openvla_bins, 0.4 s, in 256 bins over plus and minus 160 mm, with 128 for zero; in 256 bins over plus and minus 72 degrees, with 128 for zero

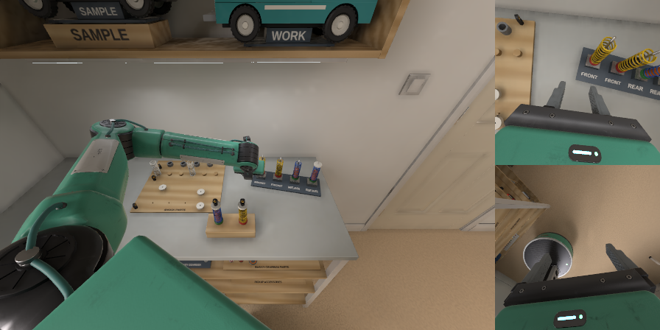R 552 381 346, 0 75 66, 86 34 -38, 110. L 13 39 784, 7 32 94, 99 9 -10, 47. Base. Head 31 41. Camera 661, 0 -75 -66

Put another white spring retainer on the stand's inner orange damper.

128 128 128 128 128 128 255 41 145 134 128 128 128 110 128 128 128 128 128
